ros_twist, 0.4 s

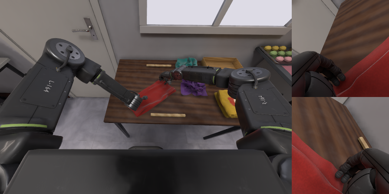R 628 -133 780, 5 4 -100, 79 62 6, 32, tips 13 17 104, 18 61 105, 3 62 105, -10 62 102, -23 63 92. L 446 112 780, 5 4 -100, -81 -58 -6, 33, tips 12 -16 104, 18 -62 105, 3 -62 105, -11 -62 102, -23 -63 92. Base. Head 0 58. Camera 124 0 1362, 53 0 -85, 0 -100 0

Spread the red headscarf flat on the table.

right_twist: {linear: {x: -0.005, y: -0.006, z: 0.004}, angular: {x: 0.07, y: -0.07, z: 0.00}}
right_gripper: {position: 0.018}
right_thumb: {thumb_x: 0.000, thumb_y: 0.011, thumb_z: 0.000}
right_index: {index_x: 0.000, index_y: -0.015, index_z: 0.000}
right_middle: {middle_x: 0.000, middle_y: -0.015, middle_z: 0.000}
right_ring: {ring_x: 0.000, ring_y: -0.015, ring_z: 0.000}
right_little: {little_x: 0.000, little_y: -0.014, little_z: 0.000}
left_twist: {linear: {x: -0.006, y: -0.005, z: 0.004}, angular: {x: 0.06, y: -0.09, z: 0.00}}
left_gripper: {position: 0.020}
left_thumb: {thumb_x: 0.000, thumb_y: -0.011, thumb_z: 0.000}
left_index: {index_x: 0.000, index_y: 0.012, index_z: 0.000}
left_middle: {middle_x: 0.000, middle_y: 0.015, middle_z: 0.000}
left_ring: {ring_x: 0.000, ring_y: 0.015, ring_z: 0.000}
left_little: {little_x: 0.000, little_y: 0.014, little_z: 0.000}
cmd_vel: {linear: {x: 0.000, y: 0.000}, angular: {z: 0.000}}
head: {pan: 0.00, tilt: 0.00}
